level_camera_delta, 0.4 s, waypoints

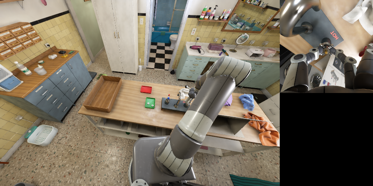R 488 775 530, 0 100 0, 82 0 57, 21, tips 0 -24 176, 30 125 157, 0 20 179, -30 125 157. Base. Camera 924, 0 77 64, 100 0 0

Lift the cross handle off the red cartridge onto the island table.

R500492500500500500481t500518493i500491507m500473487r500491507 B500500501
